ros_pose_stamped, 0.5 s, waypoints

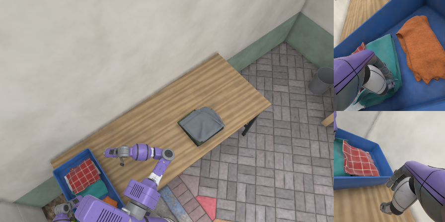R 431 -333 212, 16 -2 -99, 94 31 15, 40, tips 15 20 124, 21 74 125, 4 74 125, -13 74 122. L 505 46 59, 13 15 -98, 29 94 19, 0, tips 19 -46 121, 20 -60 126, 4 -52 122, -13 -53 122. Base. Camera -213 -104 1983, 22 -37 -90, -90 -43 -5
right_pose: {position: {x: 0.4314, y: -0.3333, z: 0.2118}, orientation: {x: 0.586, y: 0.806, z: 0.038, w: 0.072}}
right_gripper: {position: 0.0395}
right_thumb: {thumb_x: 0.0152, thumb_y: 0.0196, thumb_z: 0.1243}
right_index: {index_x: 0.0209, index_y: 0.0742, index_z: 0.1250}
right_middle: {middle_x: 0.0038, middle_y: 0.0740, middle_z: 0.1254}
right_ring: {ring_x: -0.0127, ring_y: 0.0745, ring_z: 0.1219}
left_pose: {position: {x: 0.5051, y: 0.0460, z: 0.0591}, orientation: {x: 0.150, y: 0.983, z: 0.087, w: 0.055}}
left_gripper: {position: 0.0000}
left_thumb: {thumb_x: 0.0189, thumb_y: -0.0463, thumb_z: 0.1208}
left_index: {index_x: 0.0200, index_y: -0.0599, index_z: 0.1256}
left_middle: {middle_x: 0.0045, middle_y: -0.0519, middle_z: 0.1222}
left_ring: {ring_x: -0.0127, ring_y: -0.0527, ring_z: 0.1219}
base: {forward: 0.0000, left: 0.0000, turn_left: 0.000}

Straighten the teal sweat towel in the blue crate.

right_gripper: {position: 0.0397}
right_thumb: {thumb_x: 0.0154, thumb_y: 0.0193, thumb_z: 0.1243}
left_pose: {position: {x: 0.4991, y: 0.0591, z: 0.0570}, orientation: {x: 0.150, y: 0.983, z: 0.087, w: 0.055}}
left_thumb: {thumb_x: 0.0199, thumb_y: -0.0743, thumb_z: 0.1048}
left_index: {index_x: 0.0196, index_y: -0.0335, index_z: 0.1139}
left_middle: {middle_x: 0.0047, middle_y: -0.0457, middle_z: 0.1194}
left_ring: {ring_x: -0.0127, ring_y: -0.0503, ring_z: 0.1211}
base: {forward: -0.0001, left: -0.0002, turn_left: 0.000}
